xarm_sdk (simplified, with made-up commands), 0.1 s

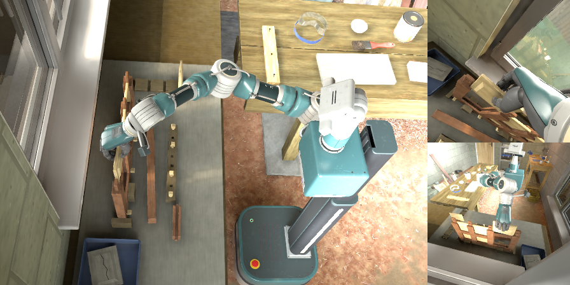R 713 21 352, -2 0 -100, 99 12 -2, 12, tips 15 32 124, 21 60 126, 4 58 125, -13 56 122, -27 61 110. Base. Camera 559 686 1615, -10 -49 -86, -99 3 10
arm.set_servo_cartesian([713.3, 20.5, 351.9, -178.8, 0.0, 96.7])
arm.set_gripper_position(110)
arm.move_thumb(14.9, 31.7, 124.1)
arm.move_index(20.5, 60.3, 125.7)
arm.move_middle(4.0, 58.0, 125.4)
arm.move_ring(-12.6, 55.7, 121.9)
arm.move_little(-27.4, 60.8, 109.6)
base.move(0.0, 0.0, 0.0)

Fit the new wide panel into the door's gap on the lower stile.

arm.set_servo_cartesian([713.0, 20.9, 343.5, -178.8, 0.0, 96.7])
arm.set_gripper_position(3)
arm.move_thumb(14.3, 53.9, 116.4)
arm.move_index(20.2, 49.8, 122.4)
arm.move_middle(4.0, 50.7, 122.3)
arm.move_ring(-12.4, 52.3, 120.6)
